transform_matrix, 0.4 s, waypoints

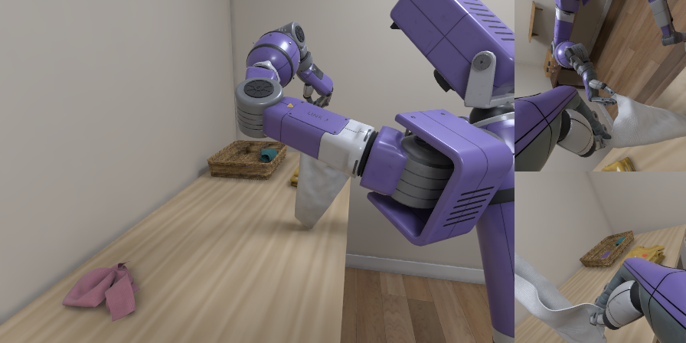R 508 -26 1044, 27 82 -50, 95 -30 3, 0, tips 15 37 126, 20 49 125, 4 49 126, -13 47 121. L 554 102 1196, 57 -15 -80, 54 81 23, 0, tips 11 -46 123, 22 -46 124, 4 -52 127, -13 -47 122. Base. Camera -318 634 1333, 88 -36 -30, -38 -92 -3
right matrix: 0.122 0.954 0.273 0.508 0.491 -0.297 0.819 -0.026 0.863 0.034 -0.505 1.044; gripper: 0.000; thumb: 0.015 0.037 0.126; index: 0.020 0.049 0.125; middle: 0.004 0.049 0.126; ring: -0.013 0.047 0.121
left matrix: -0.616 0.540 0.574 0.554 0.569 0.809 -0.151 0.102 -0.546 0.233 -0.805 1.196; gripper: 0.000; thumb: 0.011 -0.046 0.123; index: 0.022 -0.046 0.124; middle: 0.004 -0.052 0.127; ring: -0.013 -0.047 0.122
base: 0.000 0.000 0.000

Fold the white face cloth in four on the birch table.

right matrix: 0.154 0.938 0.311 0.506 0.546 -0.343 0.764 -0.027 0.823 0.052 -0.565 1.053; thumb: 0.017 0.064 0.115; index: 0.019 0.035 0.119; middle: 0.005 0.041 0.121; ring: -0.013 0.048 0.121
left matrix: -0.741 0.410 0.532 0.558 0.399 0.906 -0.142 0.114 -0.540 0.107 -0.835 1.193; thumb: 0.018 -0.064 0.115; index: 0.019 -0.034 0.119; middle: 0.005 -0.042 0.122
